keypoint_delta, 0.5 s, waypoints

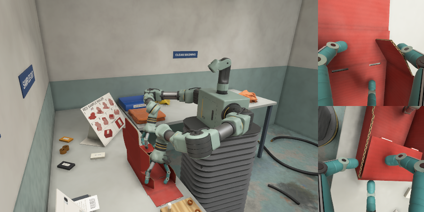R -58 633 1044, -12 92 -36, -96 -21 -21, 57, tips 0 -35 137, 36 17 137, -30 18 137. L -19 672 807, -22 91 -35, -46 -41 -79, 110, tips 0 64 147, 57 -26 146, -56 -29 146. Base. Camera 701, 0 33 94, 100 -2 0

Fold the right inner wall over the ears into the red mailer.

R492515465472504573545528572t500512496i483494496m513492495 L500513498499497495503503501t500499501i497495502m500496501 B500500500
